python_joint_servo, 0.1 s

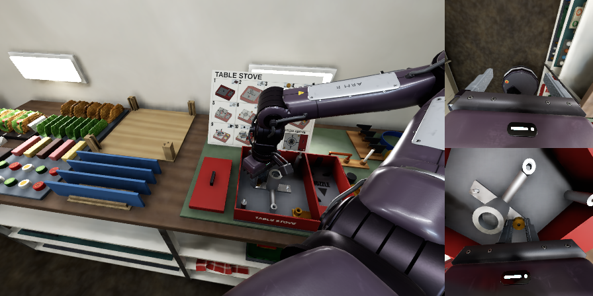R joints -14 112 5 128 -69 11 134, 347 -357 47, -1 0 -100, 1 100 0, 25. L joints 8 130 -13 117 -68 34 -19, 354 447 163, 0 0 -100, 71 -71 0, 110. Torso joints 622. Base. Head -36 43. Camera 121 -49 538, 59 -43 -68, -59 -81 0
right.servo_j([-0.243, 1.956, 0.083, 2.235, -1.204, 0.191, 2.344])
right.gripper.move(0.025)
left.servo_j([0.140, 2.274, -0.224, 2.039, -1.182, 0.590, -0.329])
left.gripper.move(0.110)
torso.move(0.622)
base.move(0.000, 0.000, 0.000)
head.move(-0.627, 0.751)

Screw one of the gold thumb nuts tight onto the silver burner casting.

right.servo_j([-0.237, 1.962, 0.074, 2.238, -1.198, 0.194, 2.253])
right.gripper.move(0.040)
